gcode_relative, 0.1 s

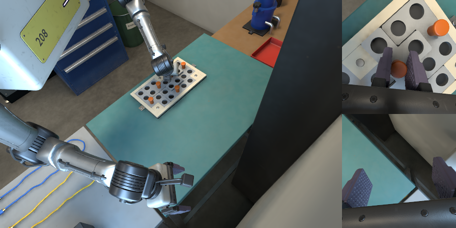R 346 -233 209, 55 15 -82, 26 -97 0, 94. L 217 348 49, 2 57 -82, 100 2 3, 23. Base. Camera 420 -378 820, -18 52 -83, 98 14 -12

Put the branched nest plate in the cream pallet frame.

T2 G91 G1 X-0.1 Y0.1 Z-1.4 A0.0 B0.0 C0.0 S0.0
